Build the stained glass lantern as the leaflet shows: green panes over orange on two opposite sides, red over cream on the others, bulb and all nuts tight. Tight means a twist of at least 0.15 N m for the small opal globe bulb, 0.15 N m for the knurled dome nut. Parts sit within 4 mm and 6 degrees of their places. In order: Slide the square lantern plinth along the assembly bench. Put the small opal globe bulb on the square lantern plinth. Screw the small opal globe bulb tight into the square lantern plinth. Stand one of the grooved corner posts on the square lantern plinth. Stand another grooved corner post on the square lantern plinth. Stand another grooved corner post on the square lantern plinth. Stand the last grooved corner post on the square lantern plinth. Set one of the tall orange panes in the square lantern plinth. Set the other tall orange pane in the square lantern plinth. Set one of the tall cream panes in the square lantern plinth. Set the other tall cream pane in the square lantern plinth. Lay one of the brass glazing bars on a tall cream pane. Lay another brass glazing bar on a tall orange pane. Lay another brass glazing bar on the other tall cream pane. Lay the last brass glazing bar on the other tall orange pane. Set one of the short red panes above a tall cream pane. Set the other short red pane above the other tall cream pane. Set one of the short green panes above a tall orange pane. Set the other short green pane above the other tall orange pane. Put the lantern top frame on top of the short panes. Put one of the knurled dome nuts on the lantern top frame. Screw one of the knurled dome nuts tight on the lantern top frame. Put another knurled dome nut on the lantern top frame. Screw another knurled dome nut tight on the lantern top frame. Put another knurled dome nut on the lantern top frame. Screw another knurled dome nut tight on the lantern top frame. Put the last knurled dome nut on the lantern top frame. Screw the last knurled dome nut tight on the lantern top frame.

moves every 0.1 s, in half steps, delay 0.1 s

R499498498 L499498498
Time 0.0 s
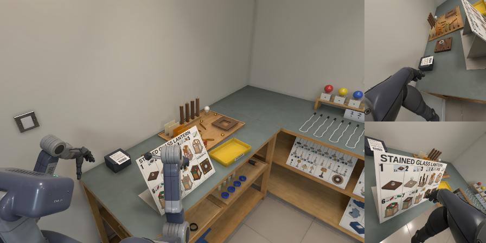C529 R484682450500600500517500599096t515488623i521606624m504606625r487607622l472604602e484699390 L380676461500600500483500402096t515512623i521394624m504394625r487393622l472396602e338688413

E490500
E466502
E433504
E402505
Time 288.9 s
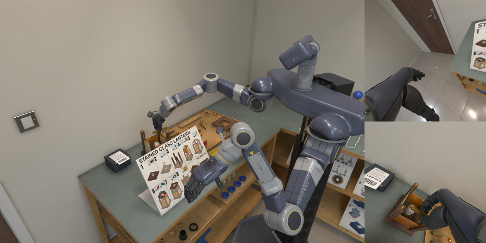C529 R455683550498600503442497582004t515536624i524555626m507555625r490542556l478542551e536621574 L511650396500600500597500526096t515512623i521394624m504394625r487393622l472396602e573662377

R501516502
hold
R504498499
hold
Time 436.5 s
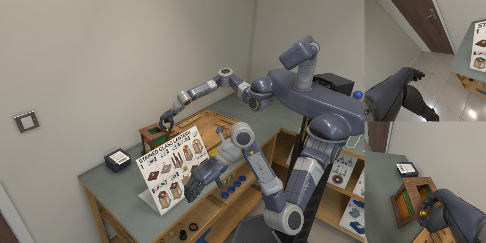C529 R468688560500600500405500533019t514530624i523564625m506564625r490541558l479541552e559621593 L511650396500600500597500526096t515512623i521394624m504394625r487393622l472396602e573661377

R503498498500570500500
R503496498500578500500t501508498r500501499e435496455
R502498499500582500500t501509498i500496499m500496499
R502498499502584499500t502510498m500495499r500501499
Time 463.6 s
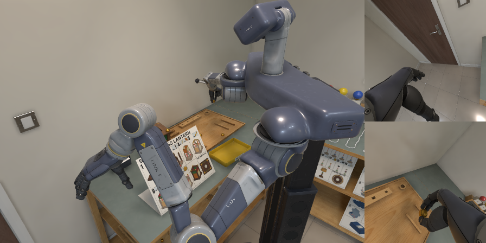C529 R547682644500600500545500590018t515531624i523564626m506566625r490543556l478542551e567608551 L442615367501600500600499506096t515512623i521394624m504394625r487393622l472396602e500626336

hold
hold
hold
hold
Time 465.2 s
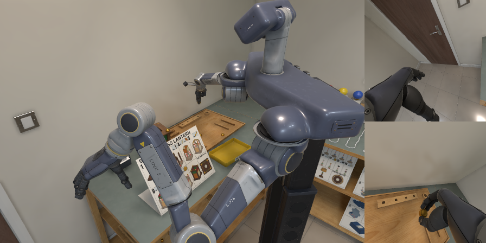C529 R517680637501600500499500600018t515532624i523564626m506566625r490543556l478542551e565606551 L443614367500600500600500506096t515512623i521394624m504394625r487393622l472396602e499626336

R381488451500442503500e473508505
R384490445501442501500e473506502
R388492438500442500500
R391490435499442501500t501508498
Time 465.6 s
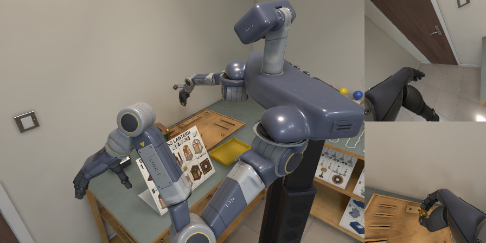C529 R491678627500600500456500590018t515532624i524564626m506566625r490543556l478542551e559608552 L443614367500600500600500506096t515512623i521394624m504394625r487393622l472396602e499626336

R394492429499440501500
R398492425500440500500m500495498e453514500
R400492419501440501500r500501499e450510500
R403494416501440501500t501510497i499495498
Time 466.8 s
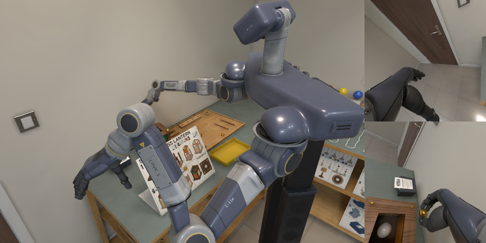C529 R432678573500600500402500482018t515532624i524563625m506565625r490543556l478542551e524616546 L442614367500600500600500506096t515512623i521394624m504394625r487393622l472396602e499626336

R494510483
R501500493500498503500
hold
R504498498500500500500
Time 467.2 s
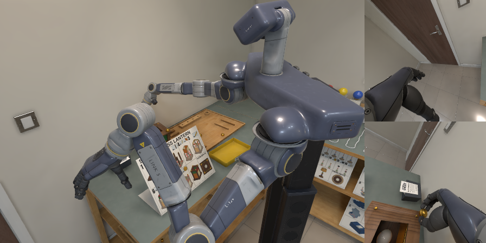C529 R427680566500600500405500469018t515531624i524563625m506566625r490543556l478542551e520618544 L443614367500600500600500506096t515512623i521394624m504394625r487393622l472396602e499626336

hold
R500496497
hold
hold
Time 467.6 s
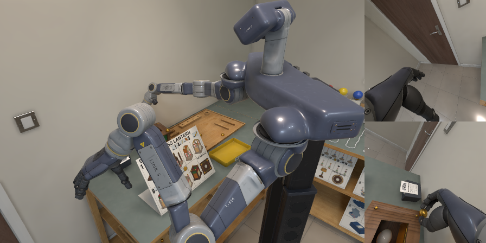C529 R427681566500600500405500469018t515531624i524563625m506566625r490543556l478542551e520618543 L443614367500600500600500506096t515512623i521394624m504394625r487393622l472396602e499626336

hold
hold
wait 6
Re493516490
Re491528486
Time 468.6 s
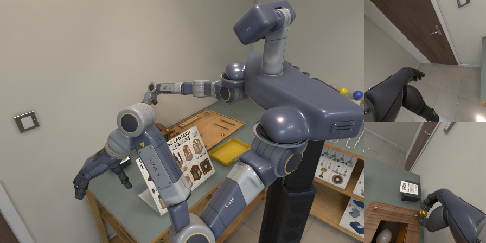C529 R427680566500600500405500469018t515531624i524563625m506566625r490543556l478542551e520618543 L443614367500600500600500506096t515512623i521394624m504394625r487393622l472396602e499626336

Re490528485
Re490526485
Re487524482
Re485522481
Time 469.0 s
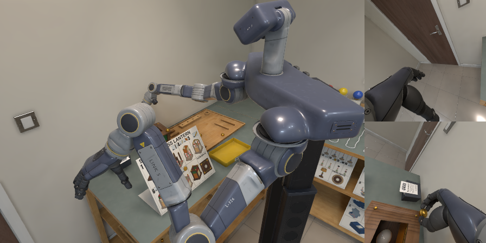C529 R427680566500600500405500469018t515531624i524563625m506566625r490543556l478542551e519624540 L443614367500600500600500506096t515512623i521394624m504394625r487393622l472396602e499626336

Re484520482
Re484520482
Re483518481
Re481514479
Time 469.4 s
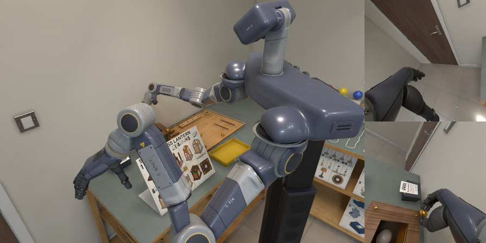C529 R427680566500600500405500469018t515531624i524563625m506566625r490543556l478542551e517629537 L443614367500600500600500506096t515512623i521394624m504394625r487393622l472396602e499626336

Re480514478
Re481510482
hold
hold
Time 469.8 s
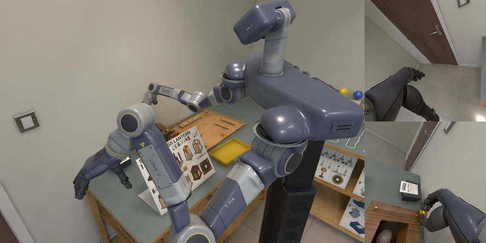C529 R427680566500600500405500469018t515531624i524563625m506566625r490543556l478542551e514632532 L443614367500600500600500506096t515512623i521394624m504394625r487393622l472396602e499626336

hold
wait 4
R503500497
R506504497
R506506497
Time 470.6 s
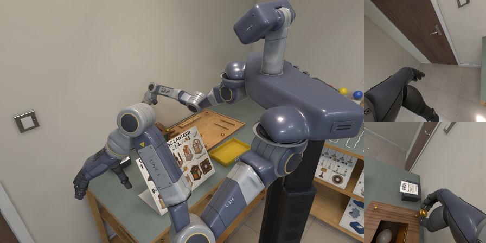C529 R427681566500600500405500469018t515531624i524563625m506566625r490543556l478542551e513632532 L443614367500600500600500506096t515512623i521394624m504394625r487393622l472396602e499626336

R506506497
R504508496
R504508496
R504508496
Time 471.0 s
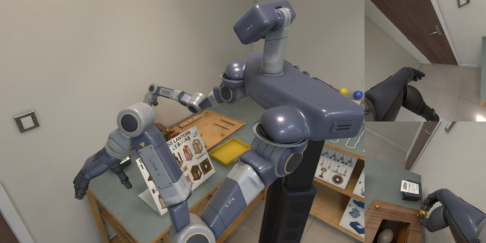C529 R428683566500600500405500469018t515531624i524563625m506566625r490543556l478542551e514634532 L443614367500600500600500506096t515512623i521394624m504394625r487393622l472396602e499626336

R506506497
R504506498
R503508497
R503508497
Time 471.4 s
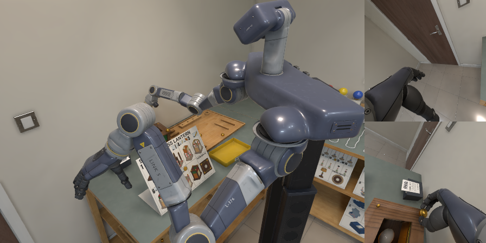C529 R428685566500600500405500469018t515531624i524563625m506566625r490543556l478542551e514634531 L443614367500600500600500506096t515512623i521394624m504394625r487393622l472396602e499626336

R503508497
R503506497
hold
hold
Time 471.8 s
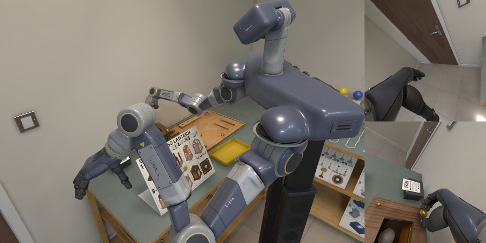C529 R428687566500600500405500469018t515531624i524563625m506565625r490543556l478542551e514635531 L443614367500600500600500506096t515512623i521394624m504394625r487393622l472396602e499626336

R503500497500502500500
R503500497500508500500
R503500497500516500500
R503500497500524500500i499495499m501495498
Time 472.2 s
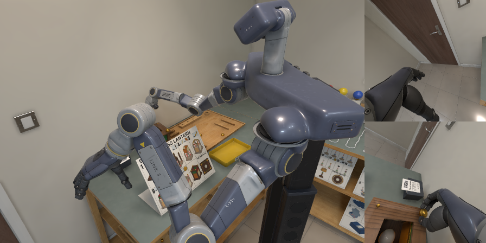C529 R428687565500600500404500472018t515532624i524563625m506565625r490543556l478542551e515636530 L443614367500600500600500506096t515512623i521394624m504394625r487393622l472396602e499626336

R501500499501536499500t502510498m501494498
R501500499501544499500t502511497i499494498
R501500499500552500500
R503500497500558500500
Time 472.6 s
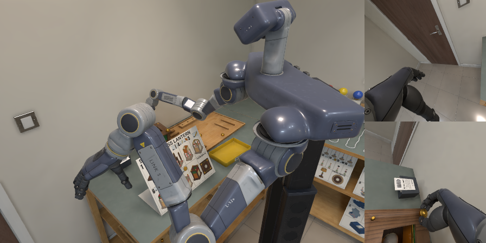C529 R428687565500600500400500497018t514531624i524563625m507565625r490543556l478542551e519642528 L443614367500600500600500506096t515512623i521394624m504394625r487393622l472396602e499626336

R501500496500560500500i499495499
R500500497500564500500
R500500497500566500500
R500500497500566500500
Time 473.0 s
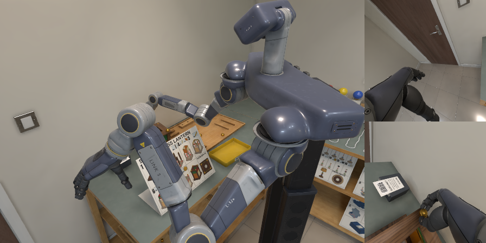C529 R428687565500600500406500535017t514532624i524563625m507565625r490543556l478542551e522648523 L443614367500600500600500506096t515512623i521394624m504394625r487393622l472396602e499626336

R499500499501568499500
R499500499501570499500
R500500500500574500500
R501500499500576500500
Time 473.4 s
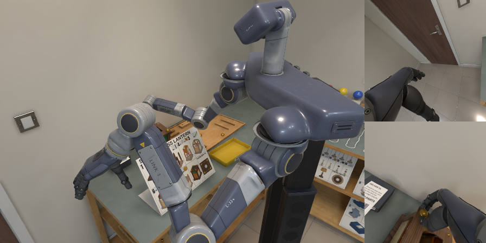C529 R428687565500600500441501581017t514532624i524563625m507565625r490543556l478542551e517649519 L443614367500600500600500506096t515512623i521394624m504394625r487393622l472396602e499626336

R501500499501576499500t503511497e440462493
R500500500501574499500
R501500501501562499500
R501498499500548500500
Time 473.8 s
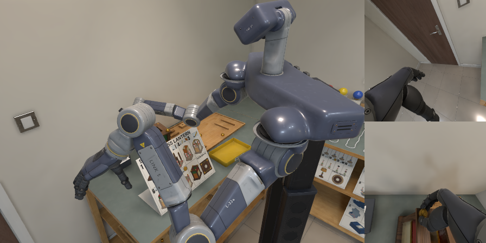C529 R427687565500600500494500600017t515532624i524563625m507565625r490543556l478542551e505642516 L443614367500600500600500506096t515512623i521394624m504394625r487393622l472396602e499626336

R503498500500532500500
R503498500500518500500
hold
hold
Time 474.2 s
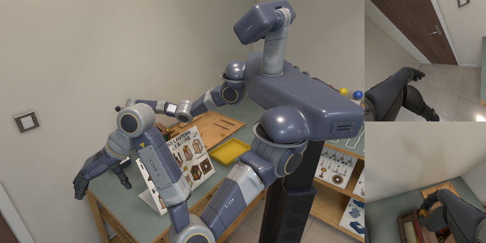C529 R427687565500600500520500598017t515532624i524563625m507565625r490543556l478542551e498635514 L443614367500600500600500506096t515512623i521394624m504394625r487393622l472396602e499626336

hold
hold
R503500500
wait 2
R506502500500498500500t503508498i499496499m499495498
R509502503500492500500t501503499i500499499m500498499
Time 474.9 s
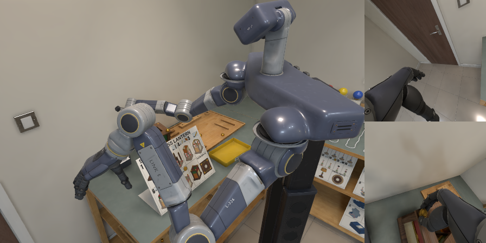C529 R427687566500600500520500598017t515532624i524563625m507565625r490543556l478542551e497635514 L443614367500600500600500506096t515512623i521394624m504394625r487393622l472396602e499626336

R507500501500480500500t500499500i500501500m500501500
R506500500500466500500t499498500i500502500m501503500
R504502501500438500500t499497500i500503500m500504500
R503500500500412500500t499497500i500504500
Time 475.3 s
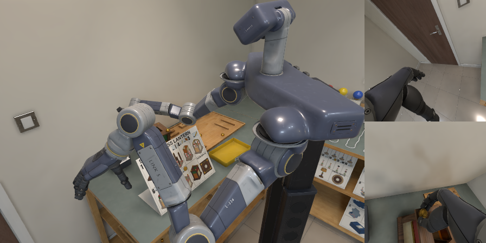C529 R428688566500600500499500600022t515529625i524565625m507567625r490543556l478542551e502640515 L442614367500600500600500506096t515512623i521394624m504394625r487393622l472396602e499626336

R504498498500400500500m500501500e574542518
R503496497499398501500
R501496499500402503500t500499500r500499502l500499501
R500496500500406503500t500499500r500496504l501497503
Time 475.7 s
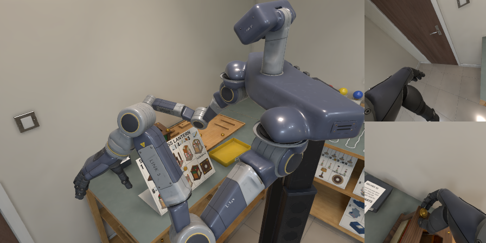C529 R428688566501600499432501573027t515526625i524568625m507569625r490543556l478542551e518649519 L443614367500600500600500506096t515512623i521394624m504394625r487393622l472396602e499626336

R500498500500410503500r500499505l500499504
R500496500500416503500r500499503l500499503
R501496499499430501500r500500502
R501496499499444501500t500505500i500496500m499496500r500499506l501499505
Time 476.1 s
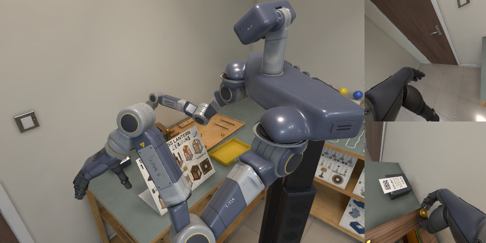C529 R428688566501600500401500517028t515526625i524568625m507569625r490541561l478540555e521646525 L443614367500600500600500506096t515512623i521394624m504394625r487393622l472396602e499626336

R501494499499464501500
R501494499501482501500t500505500i500495500m500495500
Rt500501500i499500500m500501500
R503498497500504500500t500505498i499498499m500499499r500500499l500500499
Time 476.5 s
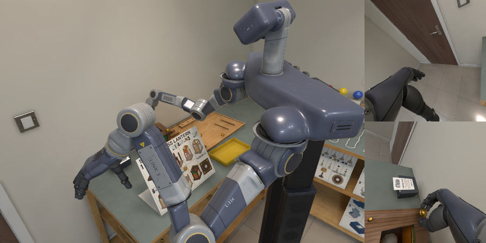C529 R428688566500600501400500493020t515529625i524565626m506565625r490540566l479539560e518641528 L443614367500600500600500506096t515512623i521394624m504394625r487393622l472396602e499626336

R503498497499516501500t501509497i499496499m500497499r500500497l500500498
R501498499499526501500t501509497l501500497e513512495
R503498500500542500500m500497499r500500497
R503496500501560499500t502509498i499496499m500497499r500500497l501501497
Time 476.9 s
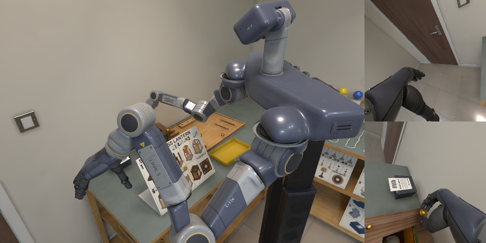C529 R428688566500600500400500508019t515531624i524564625m506564625r490540564l479539557e520643527 L443614367500600500600500506096t515512623i521394624m504394625r487393622l472396602e499626336

R501498499500568500500i499495499r500500497
R500498497500570500500t502510498m500496499r500500497l500500498
R501498499500574500500t502511497r500500497l500500498
R501498499500576500500l500500498
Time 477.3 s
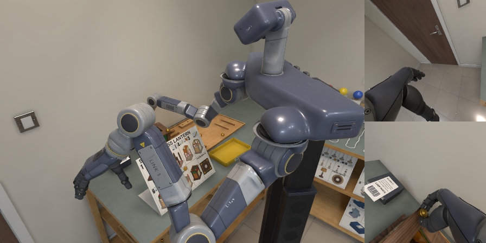C529 R428688566500600500417500556018t515531624i524564625m506564625r490540560l479539554e522649523 L443614367500600500600500506096t515512623i521394624m504394625r487393622l472396602e499626336

R501498499501580499500i499495498r500501497l500501498
R501498499501584499500
R501498499501586499500e439466489
R503498500500584500500r499501499l500501499
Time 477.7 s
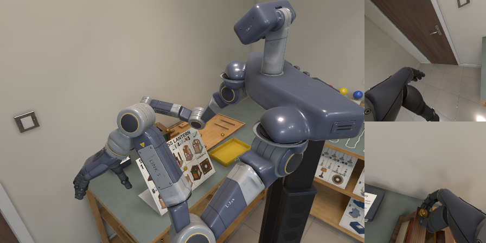C529 R428688566500600500465500594018t514531624i524564625m506564625r491541557l479540552e514648518 L443614367500600500600500506096t515512623i521394624m504394625r487393622l472396602e499626336

R503496500500570500500
R503496497500552497500
R504496498500532497500r500502499l500501499
R504496498500516500500
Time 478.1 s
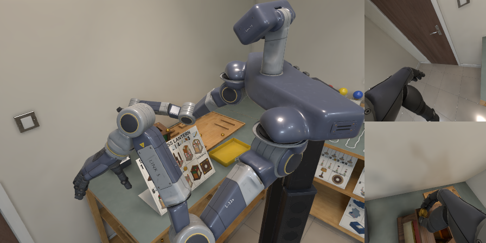C529 R428688566500600500512500599018t514531624i524564625m506564625r490542557l478541551e502639515 L442614367500600500600500506096t515512623i521394624m504394625r487393622l472396602e499626336

R504496498500508500500
hold
hold
hold
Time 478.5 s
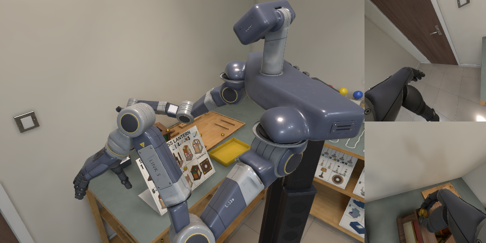C529 R428688566500600500517500599018t514531624i524564625m506564625r490543556l478542551e499637515 L443614367500600500600500506096t515512623i521394624m504394625r487393622l472396602e499626336

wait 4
R503496497500496500500t502505499i500497499m500498499
R503496497500490500500t500501500i500499500m500499500
R503496500500476500500t500498500i500501500m500501500
R503496500499460501500t500497500i500503500m500503500
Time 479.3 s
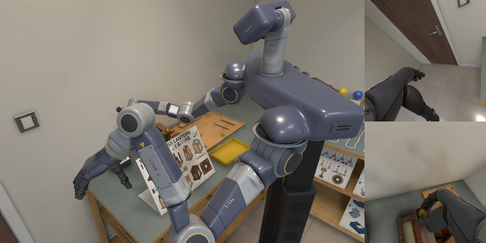C529 R428688566501600500511500599020t515530624i524565625m506564625r490543556l478542551e500638515 L443614367500600500600500506096t515512623i521394624m504394625r487393622l472396602e499626336

R504498498499432501500i500503500m500504500
R504498498500408500500m500502500e574546518
R504498498500400500500i499500500m500501500
R501498499499400501500t500499500r500499502l500499501
